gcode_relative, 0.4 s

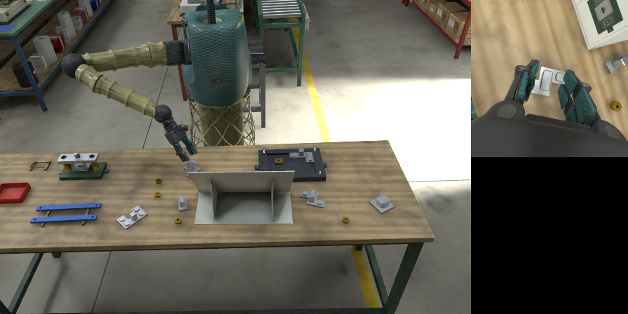R 601 -163 96, 33 42 -84, 79 -61 0, 48. Base. Camera 2060 42 1276, -77 1 -64, 6 100 -5

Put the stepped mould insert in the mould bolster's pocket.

G91 G1 X7.2 Y8.4 Z-35.0 A0.0 B0.1 C2.3 S47.8
